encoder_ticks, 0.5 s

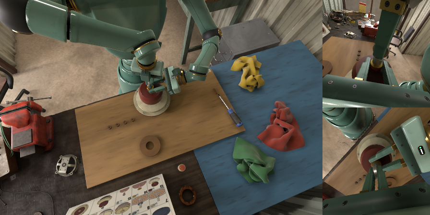R joints 130 8 -120 103 138 -73 131, 424 -6 224, 0 0 -100, 51 86 0, 8. L joints 43 30 -43 104 125 -75 -39, 425 -1 182, -17 -93 -32, -98 17 0, 31. Torso joints 288. Base. Camera 770 -78 801, -36 13 -93, 34 94 0
3532,2136,687,3222,3621,1220,3536,8,2533,2394,1560,3233,3472,1197,1610,31,288,0,0,2048

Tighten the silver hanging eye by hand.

3567,2118,647,3227,3649,1269,3717,42,2534,2394,1560,3234,3472,1198,1612,0,288,0,0,2048
